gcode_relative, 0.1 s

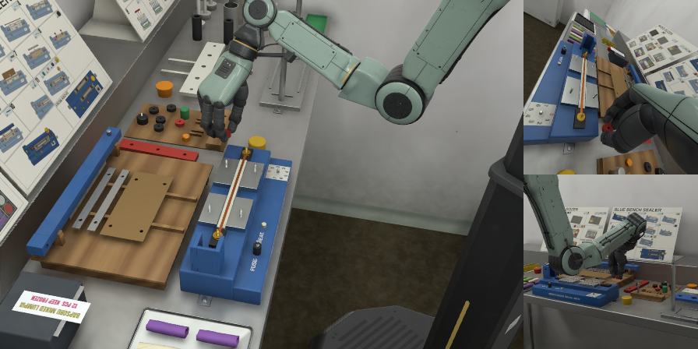R 451 293 103, 1 0 -100, -17 99 0, 15, tips 20 38 149, 31 73 150, 8 71 150, -13 52 67. Base. Camera -379 912 855, 57 -50 -65, -63 -77 4

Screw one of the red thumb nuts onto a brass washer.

G91 G1 X-15.5 Y-3.5 Z3.4 A0.0 B0.0 C0.0 S0.0
